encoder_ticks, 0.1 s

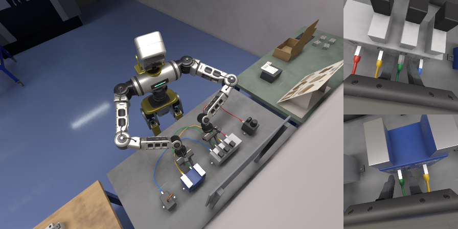R joints 77 25 -100 92 -134 61 70, 542 -58 54, 51 10 -85, 19 -98 0, 32. L joints 75 40 -102 109 -144 73 95, 497 163 55, 55 11 -83, 19 -98 0, 32. Torso joints 466. Base. Camera 833 -195 1067, -56 18 -81, 45 88 -12
2921,2335,907,3093,527,2739,2847,32,2907,2498,883,3283,409,2880,3126,32,466,0,0,2048

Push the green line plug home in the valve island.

2929,2343,912,3118,528,2761,2864,60,2915,2503,887,3307,413,2902,3129,60,466,0,0,2048
